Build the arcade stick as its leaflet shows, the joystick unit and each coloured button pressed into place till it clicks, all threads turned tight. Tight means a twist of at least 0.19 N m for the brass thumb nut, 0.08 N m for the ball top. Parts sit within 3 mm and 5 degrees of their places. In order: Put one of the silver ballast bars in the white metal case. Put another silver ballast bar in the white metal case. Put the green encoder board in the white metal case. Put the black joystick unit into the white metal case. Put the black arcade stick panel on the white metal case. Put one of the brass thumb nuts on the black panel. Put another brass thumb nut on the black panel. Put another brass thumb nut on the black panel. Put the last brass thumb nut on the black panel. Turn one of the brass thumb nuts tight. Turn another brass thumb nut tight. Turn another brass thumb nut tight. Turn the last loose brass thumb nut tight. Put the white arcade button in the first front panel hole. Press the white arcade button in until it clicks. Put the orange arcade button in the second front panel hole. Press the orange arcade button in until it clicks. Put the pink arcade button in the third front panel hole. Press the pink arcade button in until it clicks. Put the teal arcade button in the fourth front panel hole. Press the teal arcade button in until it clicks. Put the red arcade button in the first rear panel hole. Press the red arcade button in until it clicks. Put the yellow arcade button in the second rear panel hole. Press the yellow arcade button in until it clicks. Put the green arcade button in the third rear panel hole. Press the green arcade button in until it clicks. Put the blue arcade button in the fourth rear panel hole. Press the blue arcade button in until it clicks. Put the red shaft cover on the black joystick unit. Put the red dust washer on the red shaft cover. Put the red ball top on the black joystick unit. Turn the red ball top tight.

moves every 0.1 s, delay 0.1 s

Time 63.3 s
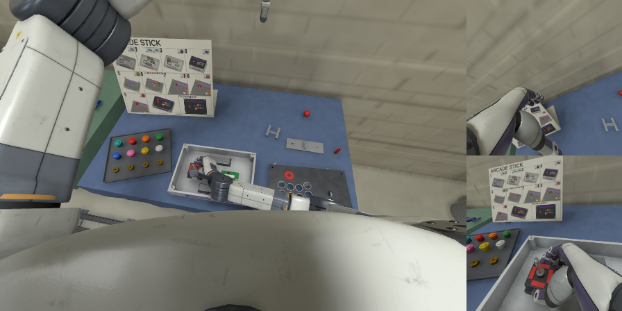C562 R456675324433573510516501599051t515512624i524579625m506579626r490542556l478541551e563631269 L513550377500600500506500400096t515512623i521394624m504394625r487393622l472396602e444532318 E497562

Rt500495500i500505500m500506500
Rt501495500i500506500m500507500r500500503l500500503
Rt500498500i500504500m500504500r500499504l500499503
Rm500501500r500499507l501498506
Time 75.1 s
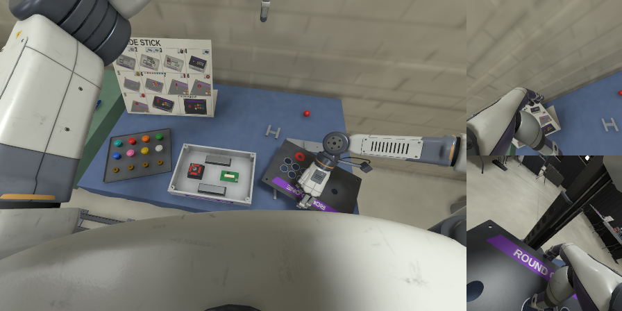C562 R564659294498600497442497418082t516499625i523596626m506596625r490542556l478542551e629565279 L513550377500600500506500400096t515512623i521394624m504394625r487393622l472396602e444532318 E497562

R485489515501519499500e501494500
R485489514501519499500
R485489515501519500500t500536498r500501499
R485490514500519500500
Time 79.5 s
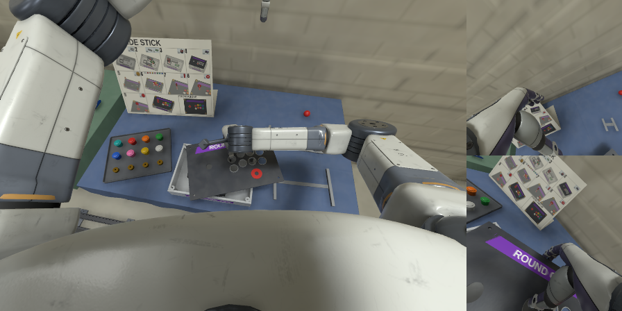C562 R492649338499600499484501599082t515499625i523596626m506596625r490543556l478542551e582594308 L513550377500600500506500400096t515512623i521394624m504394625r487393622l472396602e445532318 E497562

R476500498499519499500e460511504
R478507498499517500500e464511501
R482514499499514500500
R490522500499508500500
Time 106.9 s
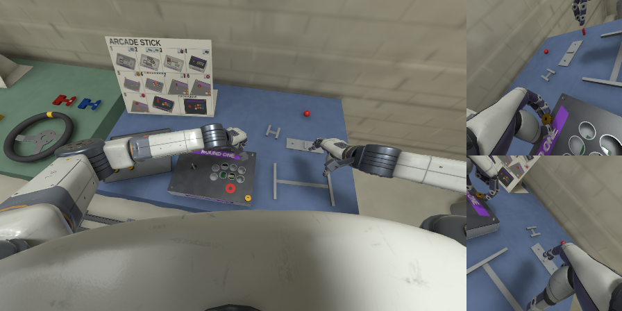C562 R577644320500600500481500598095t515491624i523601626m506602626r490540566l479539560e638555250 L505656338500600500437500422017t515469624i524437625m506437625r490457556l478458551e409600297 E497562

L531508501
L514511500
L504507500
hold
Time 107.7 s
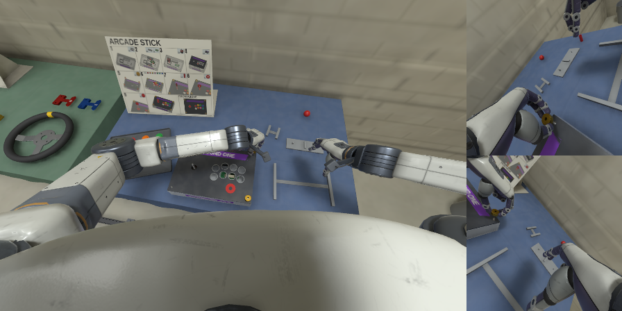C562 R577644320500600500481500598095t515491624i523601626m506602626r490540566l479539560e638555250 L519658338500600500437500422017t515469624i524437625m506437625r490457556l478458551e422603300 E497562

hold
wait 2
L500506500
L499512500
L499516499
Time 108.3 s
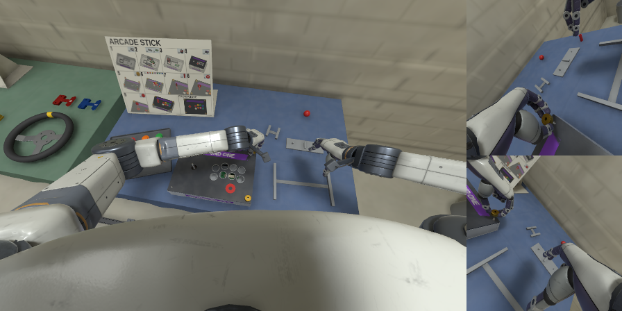C562 R577644320500600500481500598095t515491624i523601626m506602626r490540566l479539560e638555250 L519660338500600500437500422017t515469624i524437625m506437625r490457556l478458551e422603300 E497562

L500513499
L500509500
L500503502t500488496i498507497m501506497
L500501502
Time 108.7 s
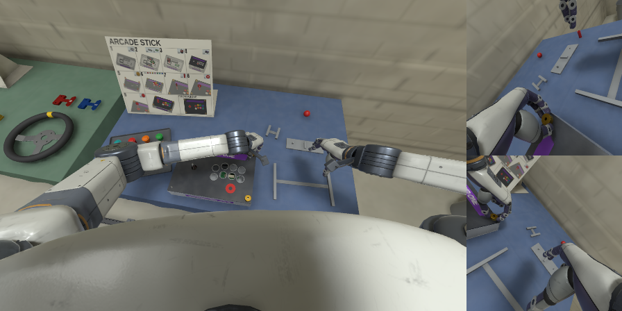C562 R577644320500600500481500598095t515491624i523601626m506602626r490540566l479539560e638555250 L519664338500600500437500422017t515469624i524437625m506437625r490457556l478458551e423605298 E497562

L500502502
L500503501
L500503499
hold
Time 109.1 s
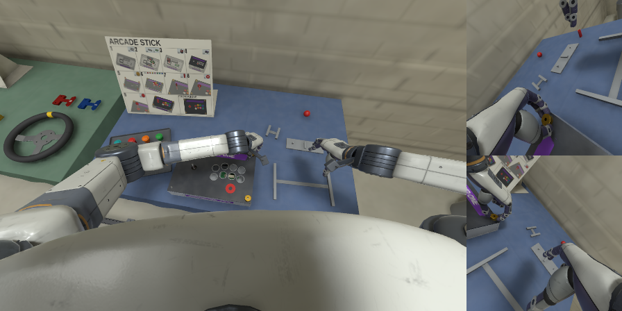C562 R577644320500600500481500598095t515491624i523601626m506602626r490540566l479539560e638555250 L519665339500600500437500422017t514470624i523438624m507437625r490457556l478458551e423605298 E497562

hold
hold
Lt501494499i500503500m500503499
Lt501500500i500501500m500501500
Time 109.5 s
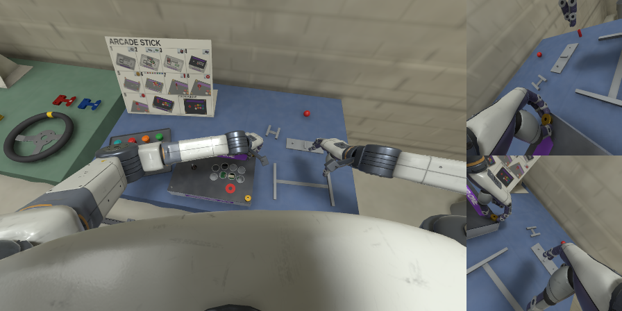C562 R577644320500600500481500598095t515491624i523601626m506602626r490540566l479539560e638555250 L519665339500600500437500422018t514469624i523437625m507436625r490457556l478458551e423606298 E497562

Lt500502500i500498500m500498500
Lt500504500i500496500m500496500
Lt500504500
Lt500503500
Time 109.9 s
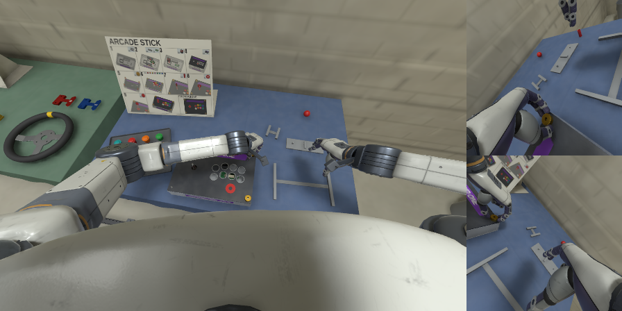C562 R577644320500600500481500598095t515491624i523601626m506602626r490540566l479539560e638555250 L519665339500600500437500422025t514473624i523433625m507433625r490457556l478458551e423606298 E497562

Lt500502500m500498500r500502502l500501501
Lt501501500i500499500r500502506l501502505
Lt501501500r500500505l500501503
Li500498500r500501503l501501505
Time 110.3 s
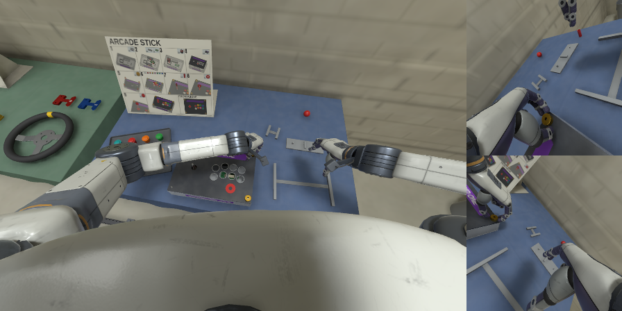C562 R577644320500600500481500598095t515491624i523601626m506602626r490540566l479539560e638555250 L519665338500600500437500422028t514475624i523432625m507431625r490459560l478460554e423606298 E497562

Lr500500502l501501504
Lr500500502
Lr500500502l500501502
L500498500r500500502
L500489500r500500502l500500501
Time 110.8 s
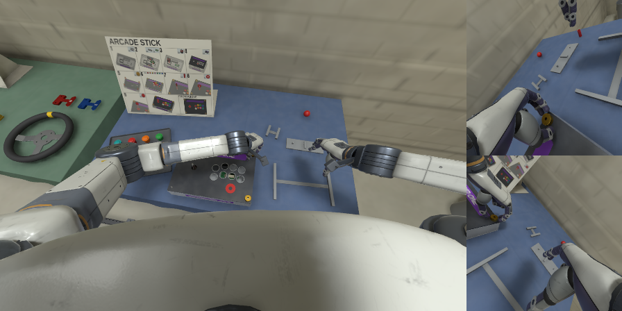C562 R577644320500600500481500598095t515491624i523601626m506602626r490540566l479539560e638555250 L519665339500600500437500422029t515475624i524431625m507431625r490459563l479461558e423606298 E497562

L497479500t500505500i500496500m499496500r500500502
L483472499e481486506
L467474498t500504500e466483501
L452484497e454485492
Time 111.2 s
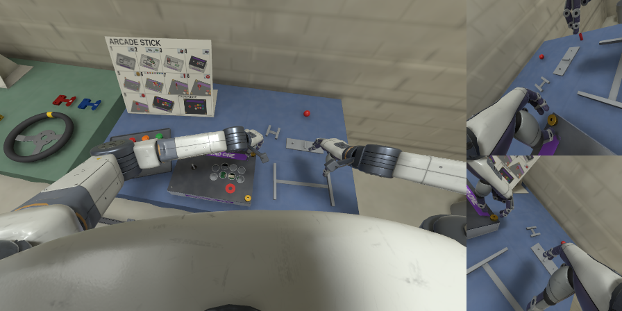C562 R577644320499600500481500598095t515491624i523601626m506602626r490540566l479539560e638555250 L516658338500600500437500422036t515479624i524428625m506428625r490459565l478461559e420603299 E497562

L444496496e450488484
L441503496e449488479
L441504496e451485476
L441504496e453483474
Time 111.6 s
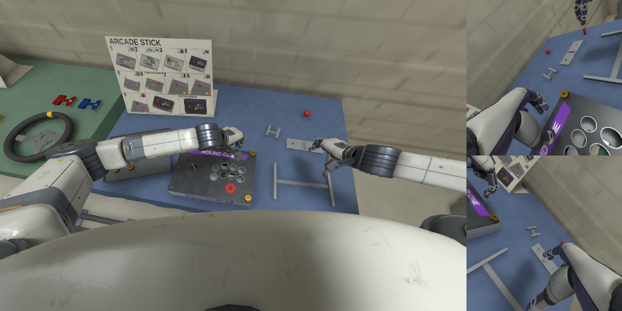C562 R577644320500600500481500598095t515491624i523601626m506602626r490540566l479539560e638555250 L495654337500600501437501422038t515480624i524427625m506427625r490459565l478461559e400597294 E497562

L442504496e456481473
L441504496
L440503497
L440504496
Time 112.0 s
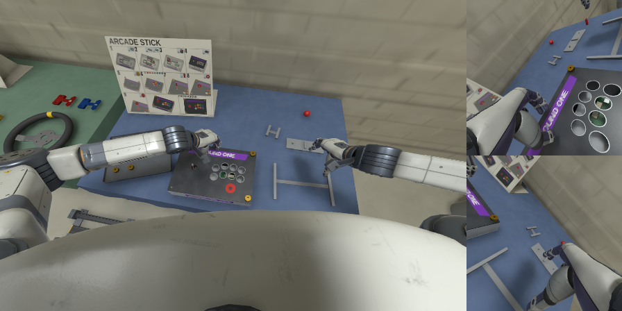C562 R577644320500600500481500598095t515491624i523601626m506602626r490540566l479539560e638555250 L471656335500600501437501422038t515480624i524427625m506427625r490459565l478461559e382590282 E497562

L441504496
L441504496
L441503497
L440503497e480471475
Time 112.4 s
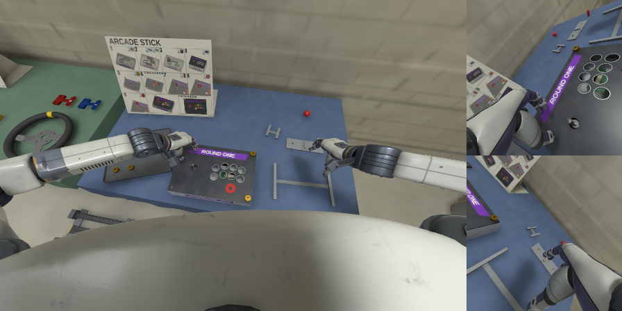C562 R577644320499600500481500598095t515491624i523601626m506602626r490540566l479539560e638555250 L444657333500600500437501422038t515480624i524427625m506427625r490459565l478461559e367577266 E497562

L441503497
L441504497
L441504496
L441503496
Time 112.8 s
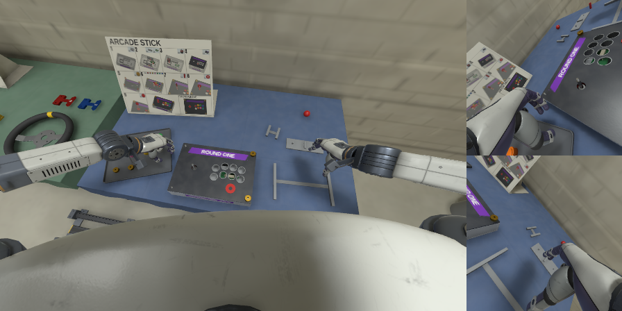C562 R577644320499600500481500598095t515491624i523601626m506602626r490540566l479539560e638555250 L423659332500600500437500422038t515480624i524427625m506427625r490459565l478461559e362570259 E497562

L442503497
L442504496
L442506496
L447515497500500500500
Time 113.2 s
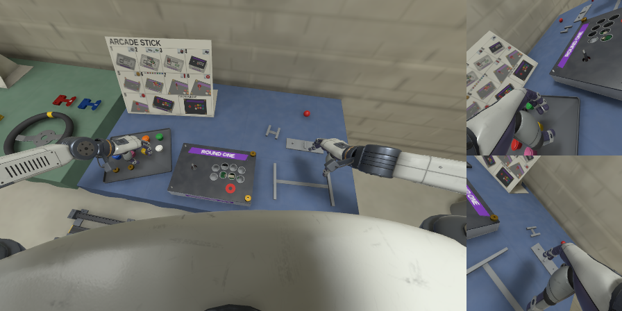C562 R577644320500600500481500598095t515491624i523601626m506602626r490540566l479539560e638555250 L397660330500600500438500422038t515480624i524427625m506427625r490459565l478461559e358565249 E497562

L456525497
L474529498
L488526499
L498516501
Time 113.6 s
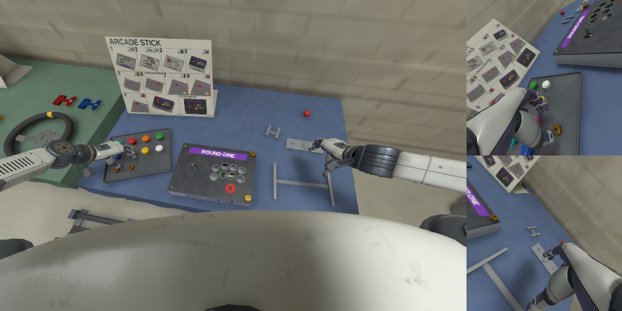C562 R577644320500600500481500598095t515491624i523601626m506602626r490540566l479539560e638555250 L381670329501600500438501422038t515480624i524427625m506427625r490459565l478461559e360570250 E497562

hold
L501500500
hold
hold
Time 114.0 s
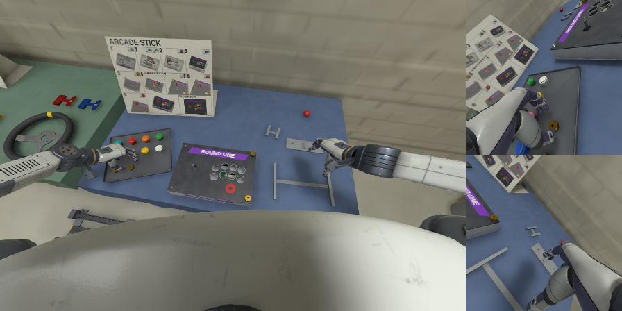C562 R577644320500600500481500598095t515491624i523601626m506602626r490540566l479539560e638555250 L381673329500600500438500422038t515480624i524427625m506427625r490459565l478461559e360571251 E497562

hold
hold
L496508499
L493516498
L494520498
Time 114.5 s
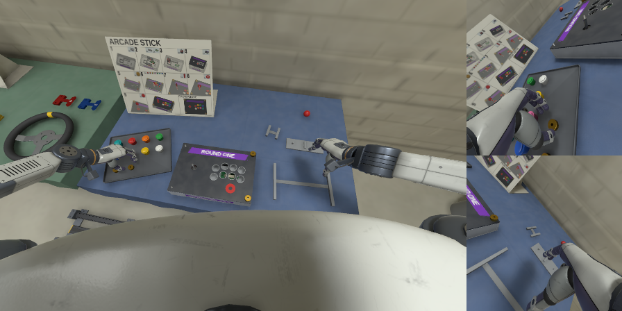C562 R577644320500600500481500598095t515491624i523601626m506602626r490540566l479539560e638555250 L380674329500600500438500422038t515480624i524427625m506427625r490459565l478461559e360572251 E497562

L497518499e504509507
L500512500e503505506
Le501502502
hold
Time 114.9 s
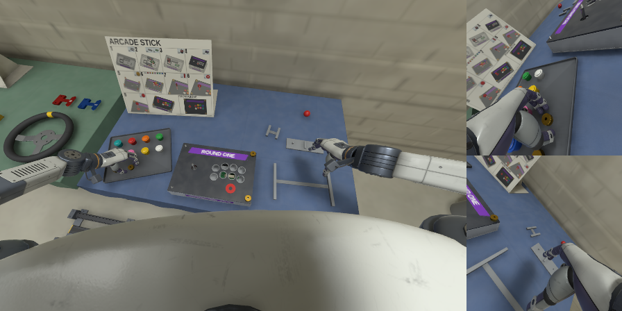C562 R577644320500600500481500598095t515491624i523601626m506602626r490540566l479539560e638555250 L379681328500600500438500422038t515480624i524427625m506427625r490459565l478461559e362576253 E497562

Lt500493500i500505500m500506500
Lt500487500i500511500m500512500
Li500511500m500512500
Lt500498500i500501500m500501500
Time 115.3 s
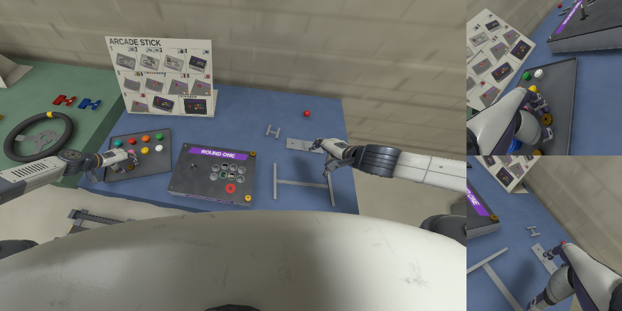C562 R577644320500600500481500598095t515491624i523601626m506602626r490540566l479539560e638555250 L379680329500600500438500422020t515471625i524436625m506436626r490459565l478461559e362576253 E497562

Lt501495498i500501499m500501498r500500499l501500499
Lt501489497i499502499m500504498r500500497l501500497
Lt501489497i499505499m500506498
Lt500494499i499504500m500504499r500500497l501500497
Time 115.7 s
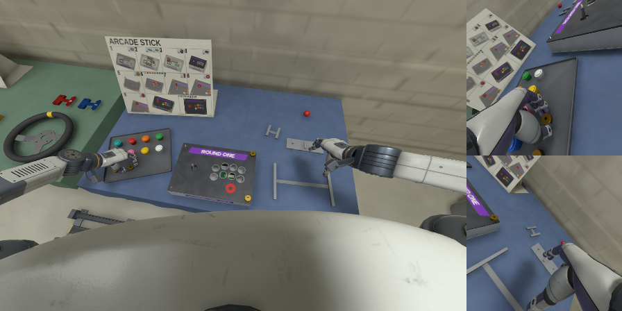C562 R577644320500600500481500598095t515491624i523601626m506602626r490540566l479539560e638555250 L379680328500600500438500422018t515468624i523435625m506436625r490459563l479461557e362576253 E497562

Li500504499m500504498r500500497l501500497
hold
Lm500504499r500500497l500500498
Lt501492498m500504499r500499497l500500498
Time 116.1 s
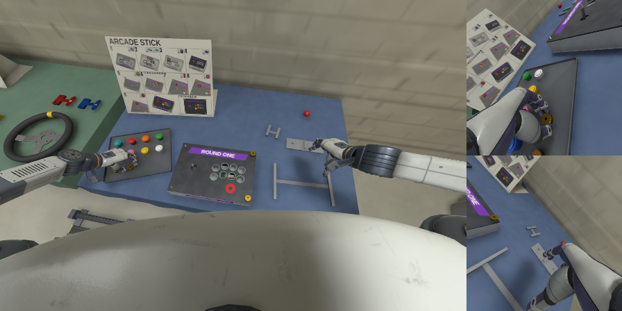C562 R577644320500600500481500598095t515491624i523601626m506602626r490540566l479539560e638555250 L379680328500600500438500422018t515469624i524436625m506436625r490460560l479461554e362576253 E497562

L500495500
L500484500
L506472502r499499498l500499499
L518464506
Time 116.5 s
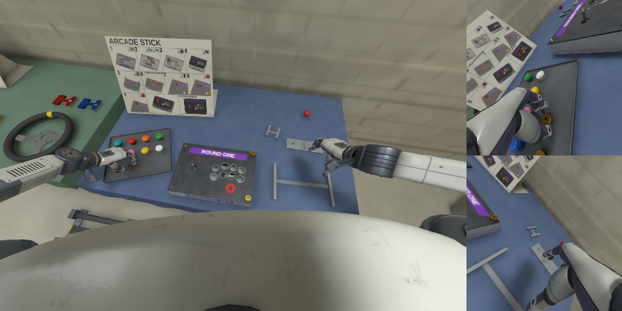C562 R577644320500600500481500598095t515491624i523601626m506602626r490540566l479539560e638555250 L380675329500600500438500422018t515469624i524436625m506436625r490459558l479461553e360572251 E497562

L533466511
L545476515r500499499l500499499
L552485518e504493522
L555488519e506494527
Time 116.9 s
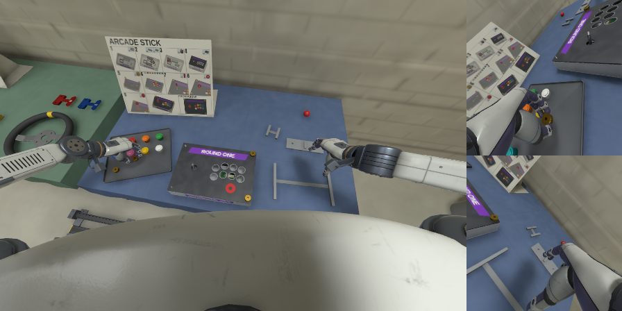C562 R577644320500600500481500598095t515491624i523601626m506602626r490540566l479539560e638555250 L393665333500600500438500422018t515469624i524436625m506436625r490458556l478459551e359567252 E497562

L555488519e508496529
L554489518e510501529
L554488518e512505529
L554488518
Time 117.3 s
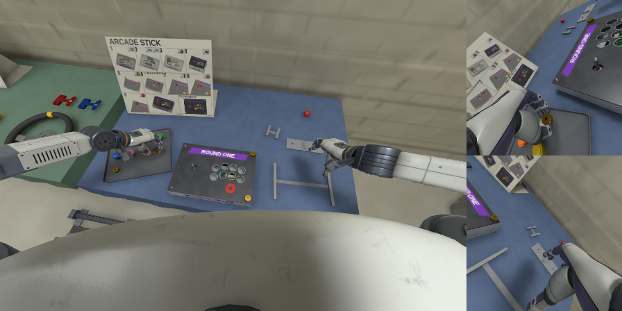C562 R577644320500600500481500598095t515491624i523601626m506602626r490540566l479539560e638555250 L415660341500600500437500422018t515469624i524436625m506436625r490458556l478459551e363566264 E497562

L553488519
L553489518
L544494515
L530504510
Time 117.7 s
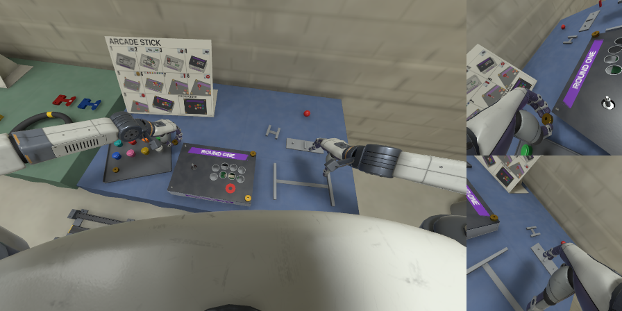C562 R577644320500600500481500598095t515491624i523601626m506602626r490540566l479539560e638555250 L439656349500600500438500422018t515469624i524436625m506436625r490458556l478459551e371571278 E497562

L514509505
L505507501
hold
L500500500
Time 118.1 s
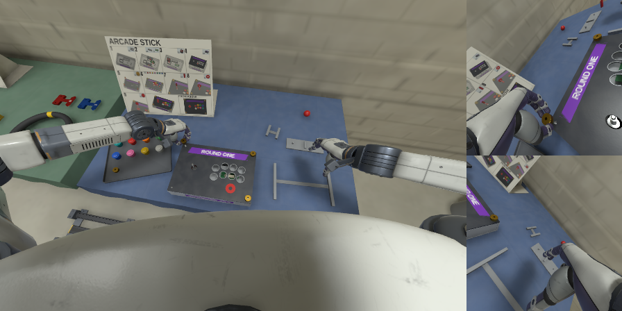C562 R577644320500600500481500598095t515491624i523601626m506602626r490540566l479539560e638555250 L443658350500600500438500422018t515469624i524436625m506436625r490458556l478459551e373574281 E497562

hold
hold
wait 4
L500506500
L500512500
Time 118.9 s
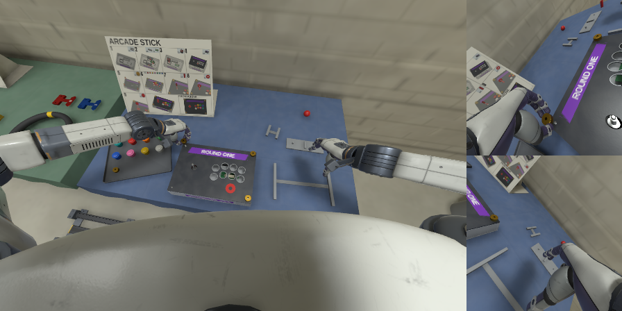C562 R577644320500600500481500598095t515491624i523601626m506602626r490540566l479539560e638555250 L442659350500600500438500422018t515469624i524436625m506436625r490458556l478459551e373574281 E497562

L500515499
L499514499
L500508500
L500504501
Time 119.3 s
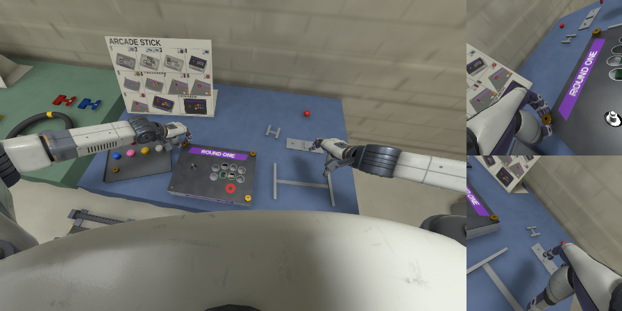C562 R577644320500600500481500598095t515491624i523601626m506602626r490540566l479539560e638555250 L442664350500600500438500422018t515469624i524436625m506436625r490458556l478459551e374577281 E497562

L500501502
hold
L500502501
L500503500
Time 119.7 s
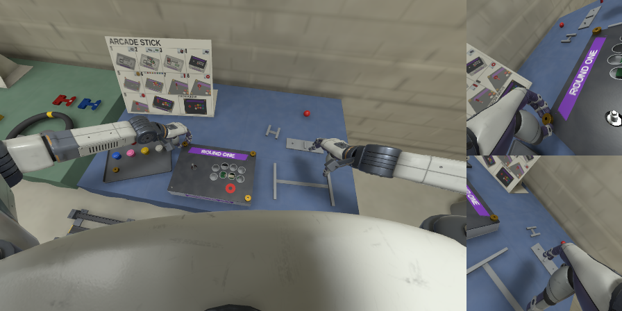C562 R577644320500600500481500598095t515491624i523601626m506602626r490540566l479539560e638555250 L442664351500600500438500422018t515469624i524436625m506437625r490458556l478459551e375577281 E497562

Lt499491497i499504499l500499500
hold
hold
Lr500499500
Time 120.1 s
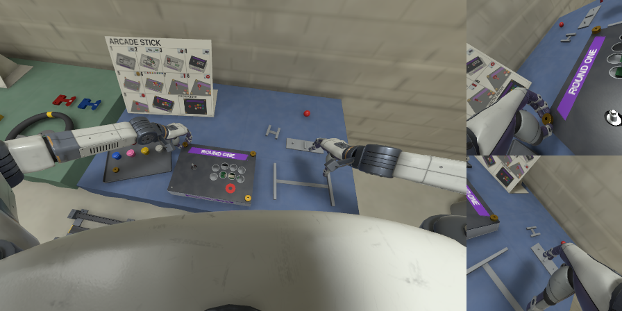C562 R577644320500600500481500598095t515491624i523601626m506602626r490540566l479539560e638555250 L442665350500600500438500422018t515469624i524436625m506437625r490457556l478458551e375578281 E497562

Lt500489497i499505499m500504499
Lt500495499i500502500m500502500
Lt500501500i500499500m500500499r500501500
Lt500502500i500498500m500498500
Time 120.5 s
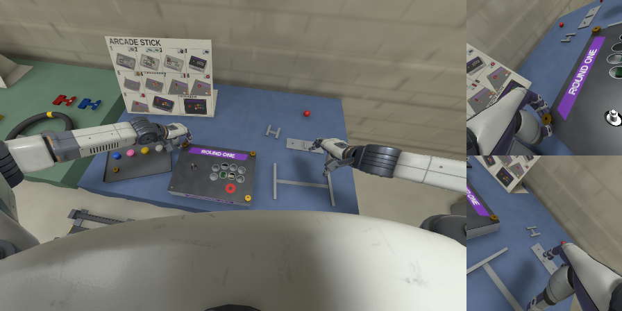C562 R577644320500600500481500598095t515491624i523601626m506602626r490540566l479539560e638555250 L442665350500600500438500422019t515470624i524436625m506437625r490457556l478458551e375578281 E497562

Lt500504500i500496500m500496500
Lm500496500
Li500499500
Lt500502500i500499500m500498500r500501503l501502502
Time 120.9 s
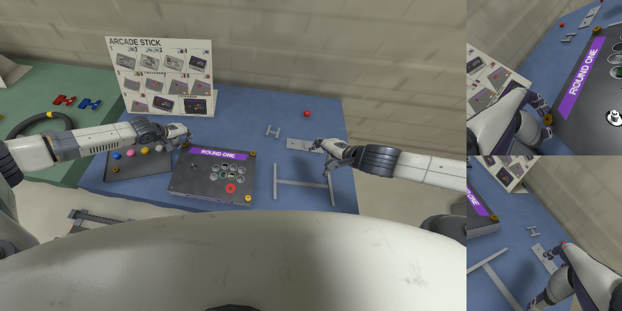C562 R577644320500600500481500598095t515491624i523601626m506602626r490540566l479539560e638555250 L442665351500600500438500422026t515474624i524432625m506432625r490458556l478458551e375577281 E497562

Lr500501504l500501503
Li500499500r500503505l501502506
Li500499500m500499500r500501506l500500504
Ll500500502
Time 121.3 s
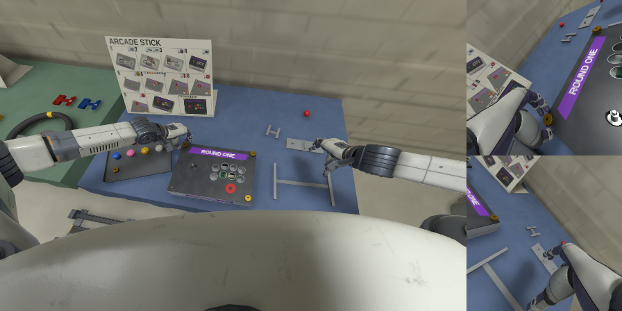C562 R577644320500600500481500598095t515491624i523601626m506602626r490540566l479539560e638555250 L442665351500600500438500422028t515475624i524432625m506431625r490460561l478460556e375577281 E497562

Lr500499503l500500502
Lr500500502
L500499500
L500489500r500500501l501500501
L497479499t500505500i500496500m500496500e494486498
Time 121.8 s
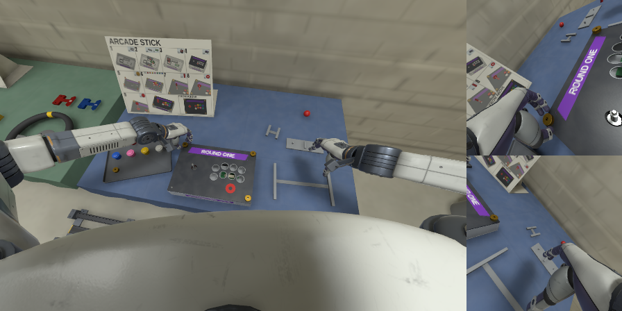C562 R577644320500600500481500598095t515491624i523601626m506602626r490540566l479539560e638555250 L442665350500600500438500422029t515475624i524431625m506431625r490460565l478460558e374577281 E497562

L484474495
L468478490l500501501
L454490486
L448503484499500500500
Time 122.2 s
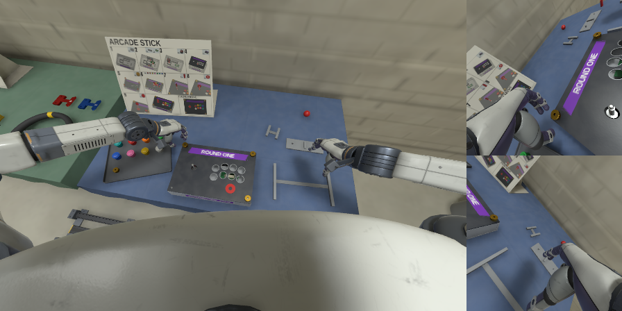C562 R577645320499600500481500598095t515491624i523601626m506602626r490540566l479539560e638555250 L434656348500600501438500422037t514480624i524427625m506427625r490460566l479461559e367569274 E497562

L445510483
L445512483
L445512483
L445511483
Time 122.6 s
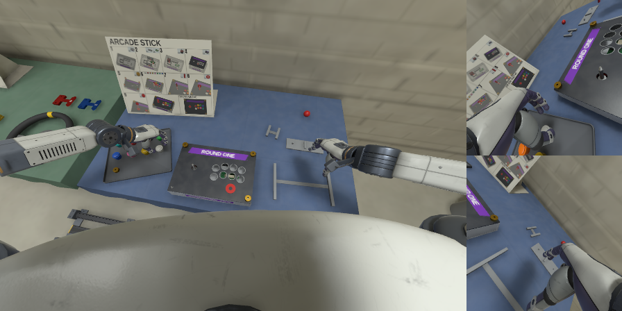C562 R577645320500600500481500598095t515491624i523601626m506602626r490540566l479539560e638555250 L412660341500600500438500422038t514480624i524427625m506427625r490460566l479461560e362566262 E497562

L445511483
L445511483
L445511484
L446511484
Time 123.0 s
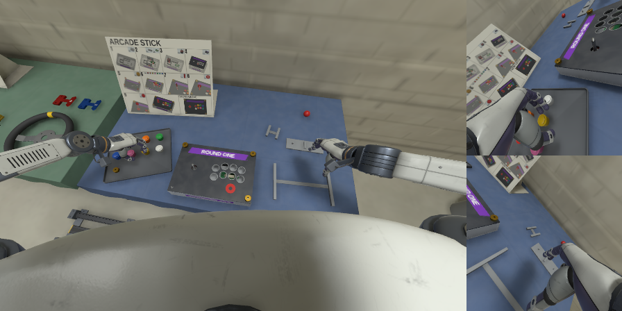C562 R577645320500600500481500598095t515491624i523601626m506602626r490540566l479539560e638555250 L392663335500600500438500422038t514480624i524427625m506427625r490460566l479461560e360567254 E497562

L447511483
L449512484e499503494
L463515489
L479517494
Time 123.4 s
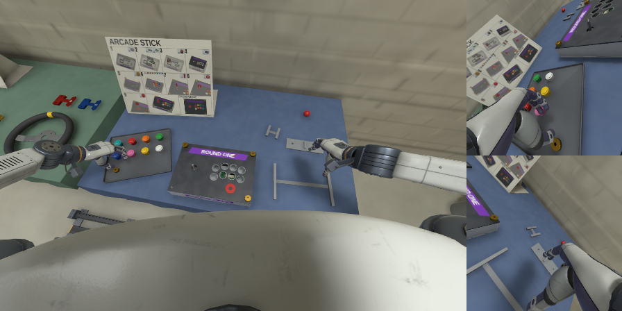C562 R577644320500600500481500598095t515491624i523601626m506602626r490540566l479539560e638555250 L368668327500600500438500422038t514480624i524427625m506427625r490460566l479461560e359568249 E497562

L493513497
hold
hold
hold
